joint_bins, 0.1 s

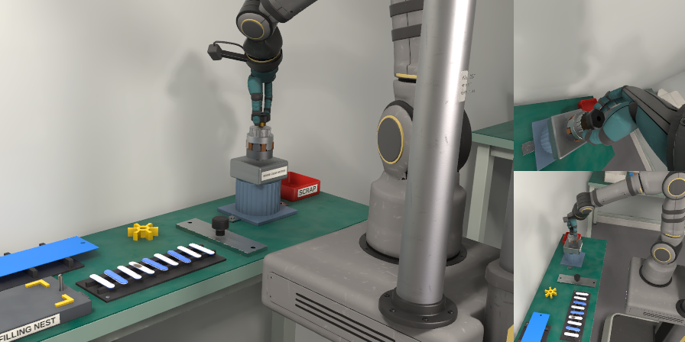R joints 21 4 21 116 -44 46 81, 468 -80 989, 0 1 -100, 59 -81 -1, 39, tips 13 13 105, 20 65 105, 5 65 105. Torso joints 520. Base. Camera -483 821 1264, 70 -66 -28, -68 -73 3

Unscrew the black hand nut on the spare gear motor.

121 144 126 108 132 159 160 125 128 128 128 128 128 128 128 128 128 128 128 128 128
